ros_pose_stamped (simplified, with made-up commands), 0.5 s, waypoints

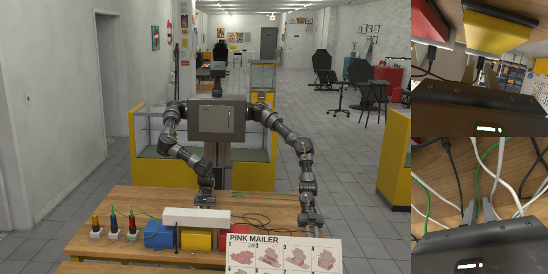R 579 -32 16, 34 -1 -94, -2 -100 0, 16. L 774 470 62, 91 -2 -42, 2 100 0, 23. Base. Camera 2124 99 943, -95 -8 -30, -8 100 0
right_pose: {position: {x: 0.5790, y: -0.0321, z: 0.0156}, orientation: {x: 0.985, y: -0.010, z: 0.174, w: 0.001}}
right_gripper: {position: 0.0161}
left_pose: {position: {x: 0.7741, y: 0.4696, z: 0.0619}, orientation: {x: 0.007, y: 0.843, z: -0.005, w: 0.538}}
left_gripper: {position: 0.0225}
base: {forward: 0.0000, left: 0.0000, turn_left: 0.000}

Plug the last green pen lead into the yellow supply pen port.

right_pose: {position: {x: 0.5603, y: -0.0320, z: 0.0608}, orientation: {x: 0.977, y: -0.001, z: 0.213, w: 0.000}}
left_pose: {position: {x: 0.7721, y: 0.4695, z: 0.0643}, orientation: {x: 0.007, y: 0.843, z: -0.005, w: 0.538}}
